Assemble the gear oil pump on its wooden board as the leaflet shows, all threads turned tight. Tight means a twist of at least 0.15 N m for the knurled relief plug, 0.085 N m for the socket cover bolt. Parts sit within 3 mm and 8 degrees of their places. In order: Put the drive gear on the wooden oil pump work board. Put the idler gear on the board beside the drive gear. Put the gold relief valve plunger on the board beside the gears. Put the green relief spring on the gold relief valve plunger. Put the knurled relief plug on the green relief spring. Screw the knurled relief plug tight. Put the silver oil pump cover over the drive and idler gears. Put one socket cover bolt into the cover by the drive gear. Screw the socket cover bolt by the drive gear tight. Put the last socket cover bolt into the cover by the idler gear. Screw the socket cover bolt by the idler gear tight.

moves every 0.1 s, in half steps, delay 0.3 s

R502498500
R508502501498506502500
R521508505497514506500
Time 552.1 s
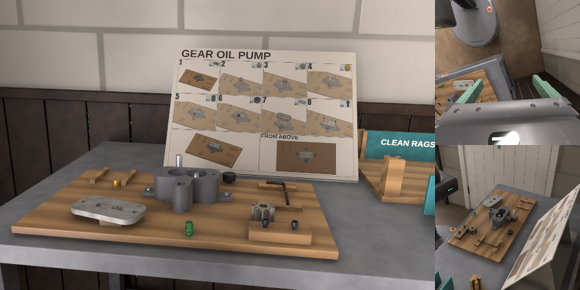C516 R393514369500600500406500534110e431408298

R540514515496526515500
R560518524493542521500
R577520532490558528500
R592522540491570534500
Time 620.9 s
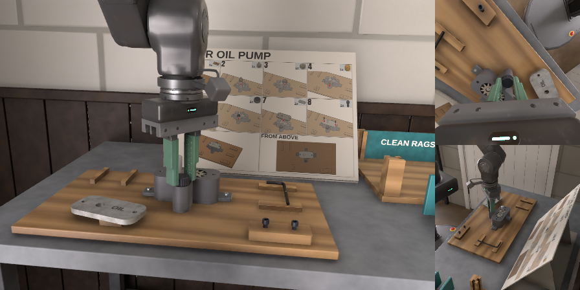C516 R486554382500600500414500448024e462421332

R500498498500610502500
R500498498500610502500
R500498498500610500500
R500498498500610500500
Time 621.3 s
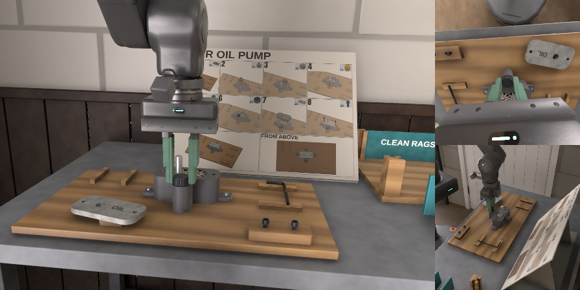C516 R486554382500600500404500529024e462421332

R500498498500612500500
R500498498500612500500
R500498498500610500500
R500498498500610500500
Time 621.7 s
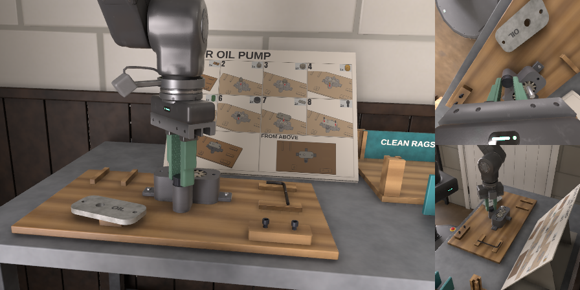C516 R486554382500600500458500591024e461421332

R500498498500610500500
R500498498500610500500
R500498498502610500500
R500498498502612500500
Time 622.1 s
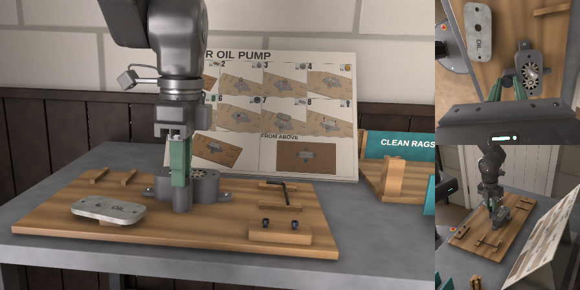C516 R486554382500600500539500592024e461421332

R500498498500614500500
R500498498500606500507
R500498498500566500500
hold
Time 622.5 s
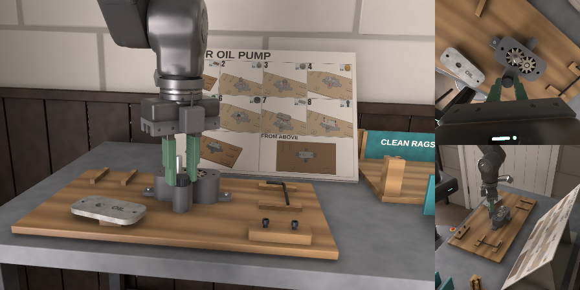C516 R486554382500600500594500533025e461421332

hold
hold
hold
R498480498
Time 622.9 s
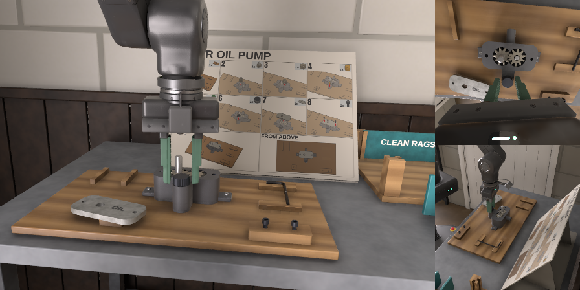C516 R486554382500600500600500505033e461421332

R491464495502492500500
R466462491502466500500
R440470486500440500536
R425488486500424500500
R419508485500418502500
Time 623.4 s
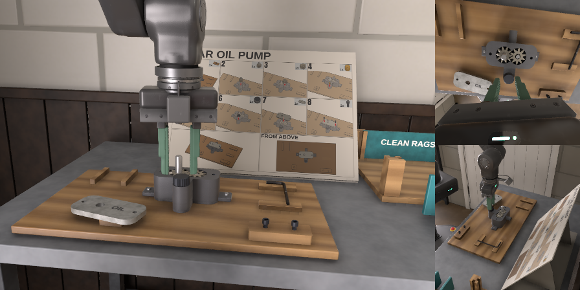C516 R483548382500600501599500516033e459418327

R419522485500418502500
R425530484502424502500
R437532484502436502500
R450530489500448500500
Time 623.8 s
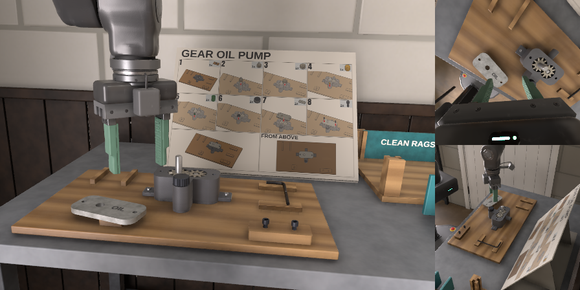C516 R466549379500600501572500570069e451416324

R467526492500464500500
R481522495500480502500
R494512497
R500502498
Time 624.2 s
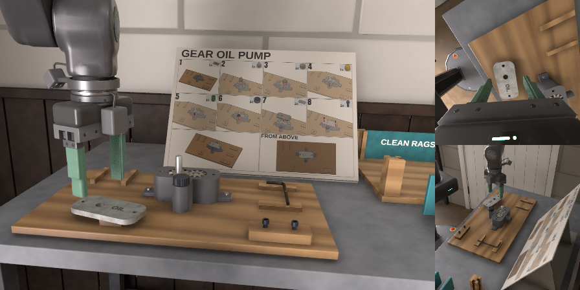C516 R454556376499600501539500592069e445418328

hold
R500498498500500500500
R500500498
R502512498500500498500
R502524498
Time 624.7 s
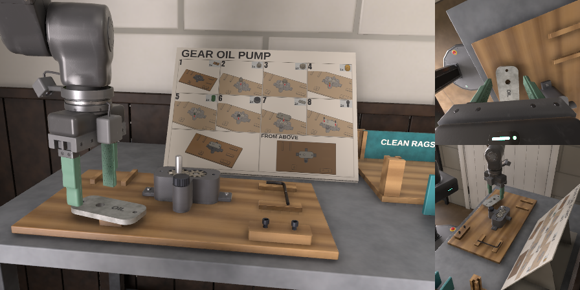C516 R453557376498600501536500593069e444419329

R500526498500500498500
R500518498500500498460
R500508498500500500460
R502500498500500500460
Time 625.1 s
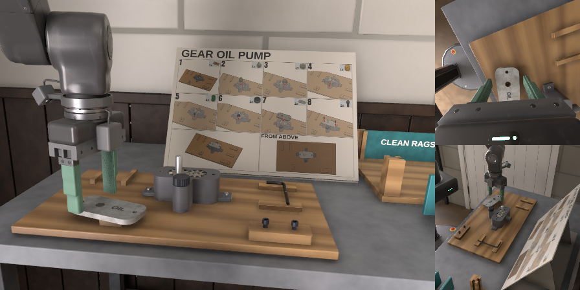C516 R453562376500600500535500593069e443422333

R502498498500500500460
R500498498500500500490
R500498498500500500490
R502498498500500500490
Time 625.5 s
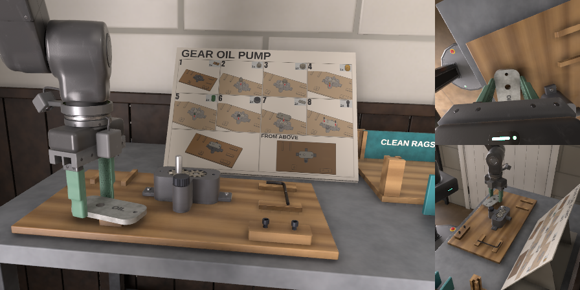C516 R453563376500600500536500593053e443422334

R502498498
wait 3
R502484498
R504464501
R518442512500496500500
R538426525500490500500
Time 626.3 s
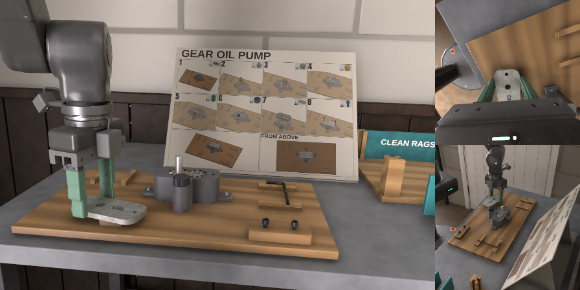C516 R453563376500600500536500593053e443422333

R562426542500484500500
R580438554500480500500
R583460557500478500500
R574480552500480498500
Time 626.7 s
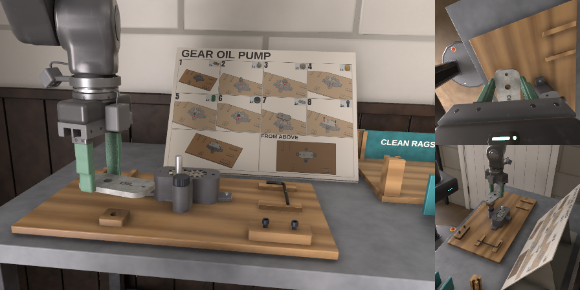C516 R459549380500600500531500595053e449417325

R560496542502484498500
R545510530502488500500
R525516517
R509516505500498500500
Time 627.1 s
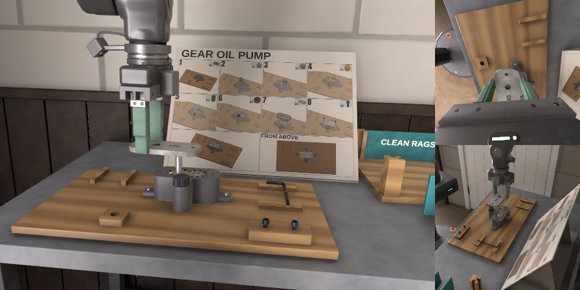C516 R476542393500600500516500599053e456420330

R502508500
R500502498
hold
R500498498
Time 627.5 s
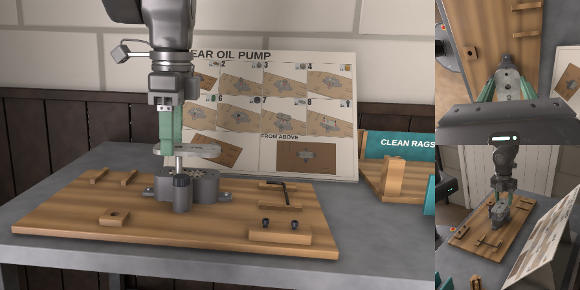C516 R481546396499600500511500599053e458422334

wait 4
R500502498
R500504498
R500504498
R500502498
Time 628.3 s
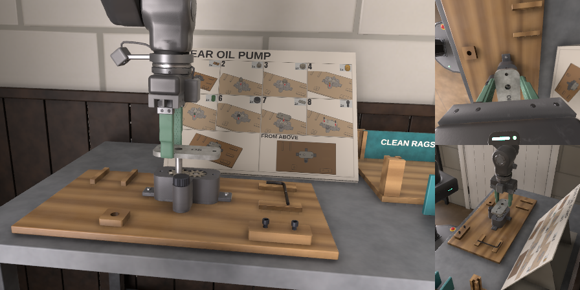C516 R481546396499600500511500599053e458422334

R500502498
R500502498
hold
hold
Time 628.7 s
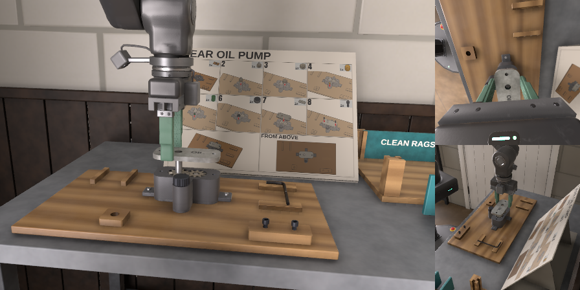C516 R481547396499600500511500599053e458423335

hold
R502506498
R502514498
R500520498
R500522498
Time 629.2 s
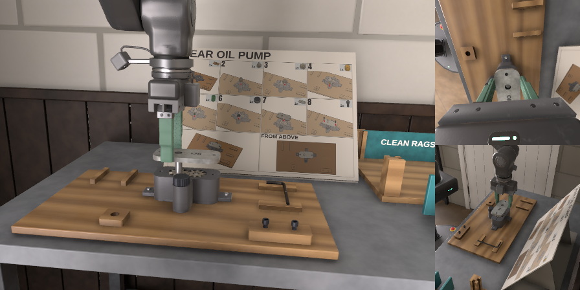C516 R481548396499600500511500599053e458423335

R500518498
R500512498
R500508498
R500506498500500498510
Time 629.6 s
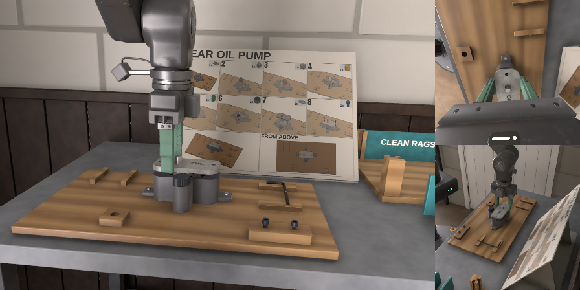C516 R481553396499600500511500599053e459425338

R500502498500500498508
hold
hold
hold
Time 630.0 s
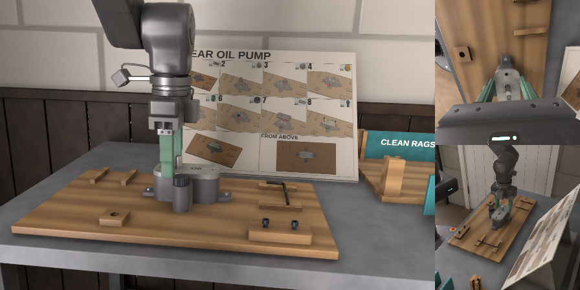C516 R481554396500600500511500599053e459426339

hold
hold
hold
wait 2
R502482498
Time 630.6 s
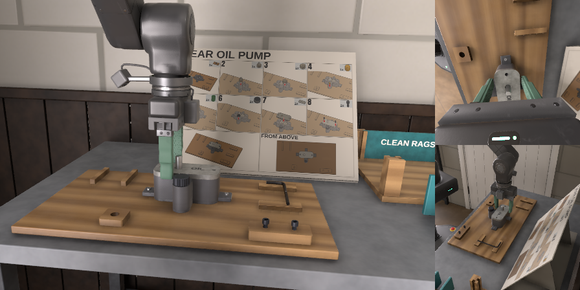C516 R481555396500600500511500599061e459426339

R505464493502496500500
R517446479502478500500
R536436465500458500464
R552448450500442500500
R562470441500430500500
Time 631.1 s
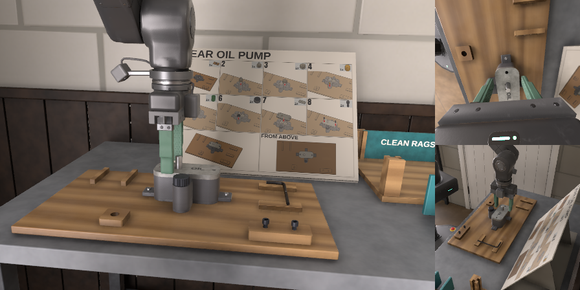C516 R482550395500600500508499600061e459422334

R566488438498424500500
R566502438498422500500
R566512438500422498500
R564520437500424498500
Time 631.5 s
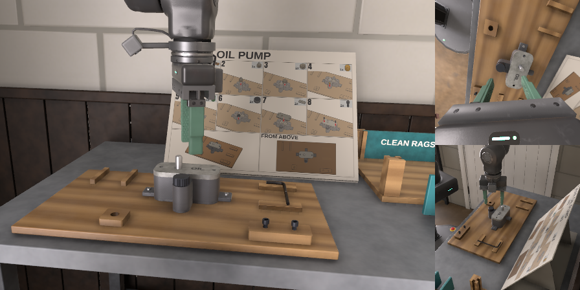C516 R494540384500600501462499593040e464417324

R561528441500428500500
R557536446500432500500
R544544456500446498500
R532544469500462498500
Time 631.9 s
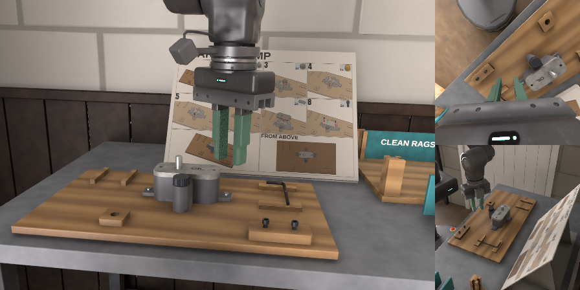C516 R508544371499600500418499557025e472417321

R518536481500478498500
R507524493500490498500
R499512496
hold
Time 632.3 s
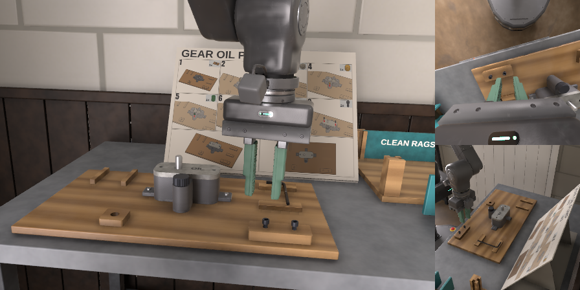C516 R517553363499600500403499524025e479420324

hold
hold
hold
hold
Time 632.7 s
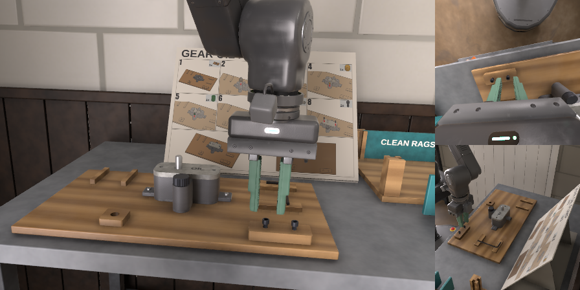C516 R518556362500600500402500521025e480421325

hold
R498512500
R498524500
R498524500
R500516500500500500475
R500508498
hold
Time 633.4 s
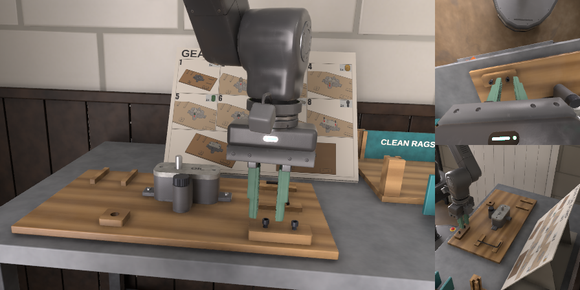C516 R518560363500600500402500521025e481423328

hold
hold
hold
R498492498
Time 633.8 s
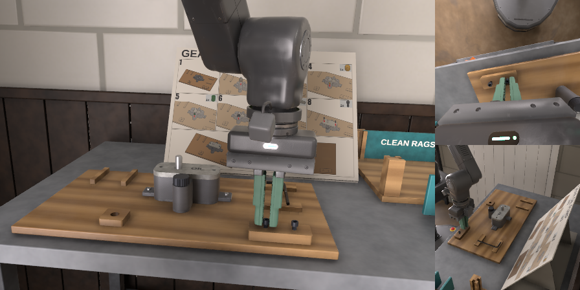C516 R518561363500600500402500521009e481424329

R498480498
R498466498
R496454501500498500500
R482448513500482500500
R464448529500464500500
R445460544500446500500
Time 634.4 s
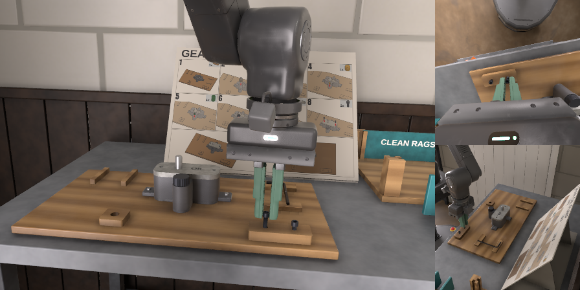C516 R517556363500600500402500521009e479420325

R431472554500432500500
R424480561500422500500
R422486563500420502500
R420494564500420502500
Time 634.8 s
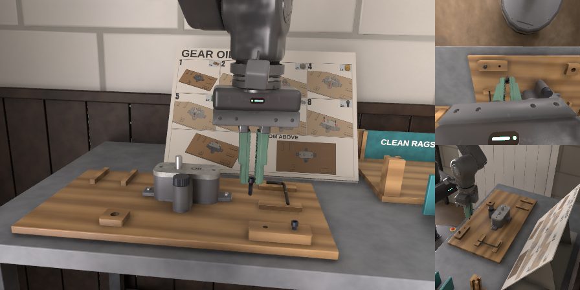C516 R508546370500600500401500489009e470417322

R422496563502422500500
R429500556502428500500
R440502549500438502500
R451504539500450502500
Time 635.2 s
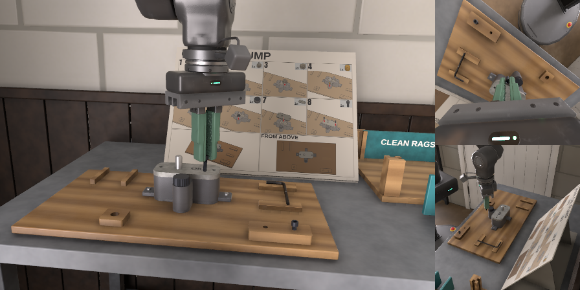C516 R491544385500600499425500434009e462419328

R462506530502460500500
R476510517502476500500
R489512508500488500500
hold
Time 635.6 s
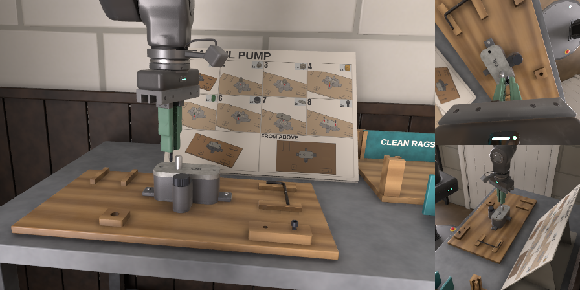C516 R478545395500600500461500408009e456421333

hold
hold
hold
R500500498
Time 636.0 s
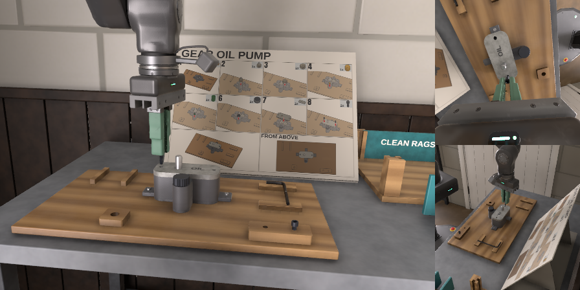C516 R476547397500600500469500405009e456422334

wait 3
R499502496
R499506496
R502506498
R502502502
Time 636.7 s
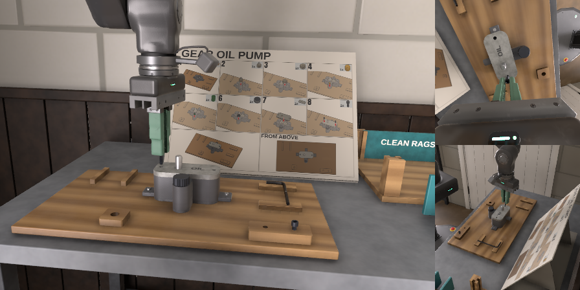C516 R476547397500600500469500405009e456423334

R500502500
R499502496
R499502496
hold
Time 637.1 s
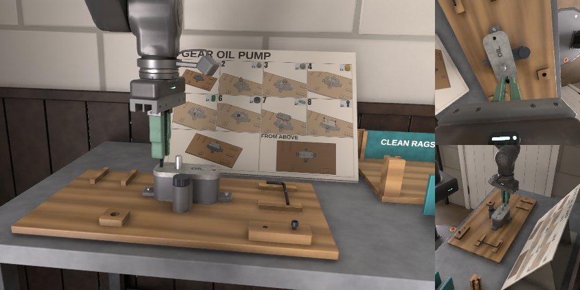C516 R476548397500600500469500405009e456423335

hold
hold
R500502498
R500506498
R500506498
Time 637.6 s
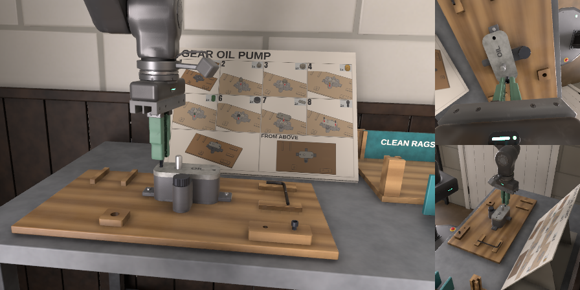C516 R476549397500600500469500405009e456423335

R502504500
R502502498
R500502498
hold
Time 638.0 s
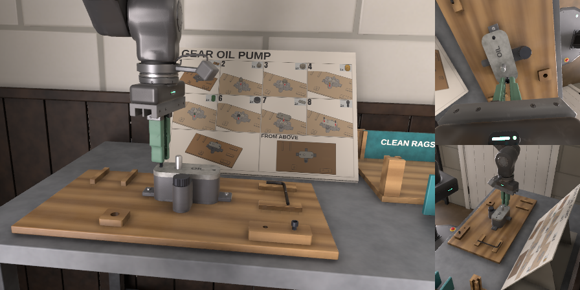C516 R476550397500600500469500405009e456424336

R500500498
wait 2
R500504498
R500510498500508502500
R500508498500542502500
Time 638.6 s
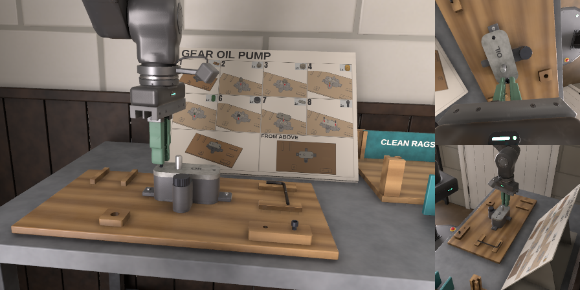C516 R476550397500600500469500405009e456424337

R502500498502580500500
R502500498500598500500
R500500498500602500500
R499500496500602500500
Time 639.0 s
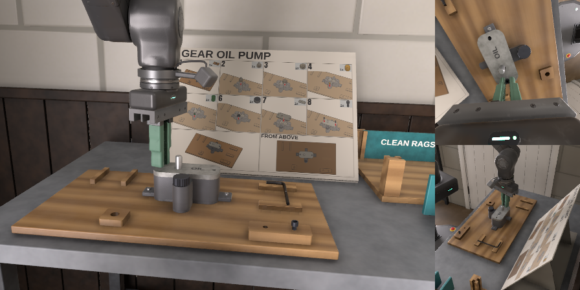C516 R476552397500600500449500414009e456425337

R499500496500602500500
R499500496500602500500
R499500496500600502500
R499500496500600502500
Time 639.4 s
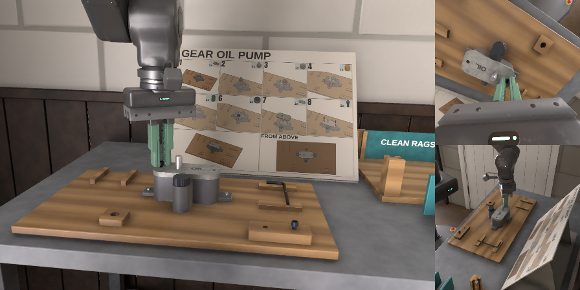C516 R476552397500600501403500474009e456425337

R499500496498602500500
R497500496498602500500
R497500496500602502500
R497500496500602502500
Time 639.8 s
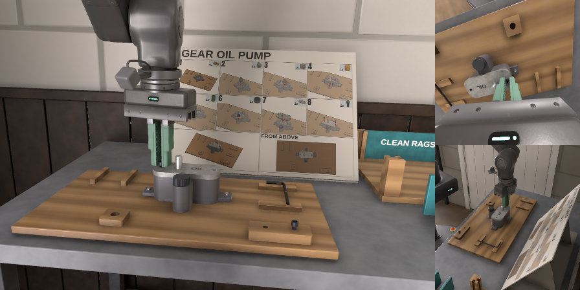C516 R476552397500600501413500549009e456425337

R497500496500602502500
R498500498500600500500
R498500498500600500500
R498500498500602502500
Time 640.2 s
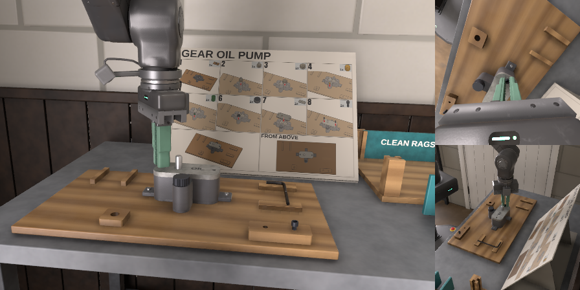C516 R476552397500600500472500596009e456425337

R498500498500602502500
R498500498500602500500
R498500498500600500500
R498500500500600502500
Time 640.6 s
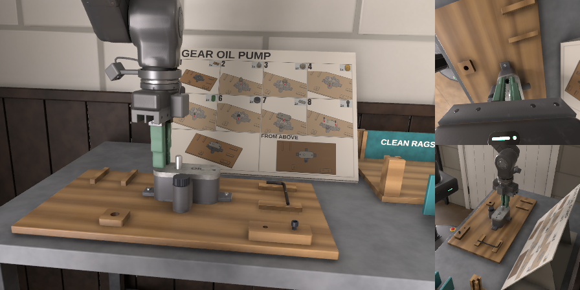C516 R476552396500600500547500588009e456425337

R498500500500594502510
R498500500502560500507
hold
R498498500500502500500
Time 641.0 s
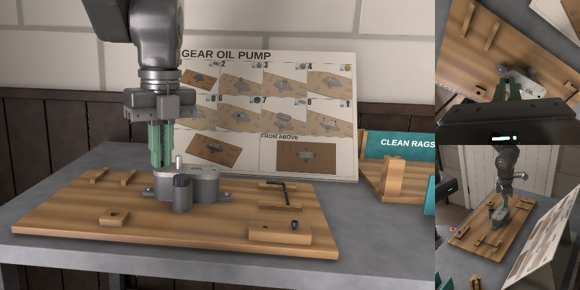C516 R476552396500600500595501532009e456425338

R500498498
hold
hold
hold
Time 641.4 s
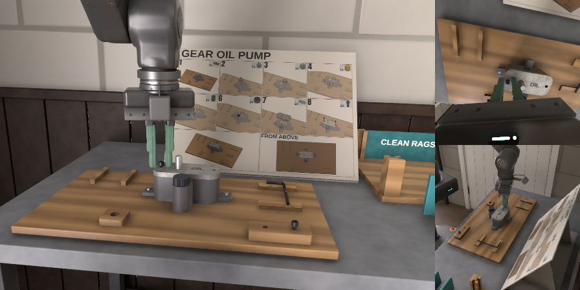C516 R476552397500600500599500515016e456425338

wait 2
R500498498500454500500
R500498498500408500500
R500498498502392500500
R500498498502390500500
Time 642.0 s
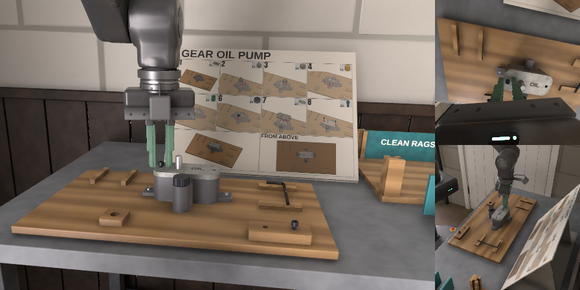C516 R476552397500600500596500529016e456425338

R500498498500390500500
R500498498500390500500
R502500498500390500500
R502498498500390500500
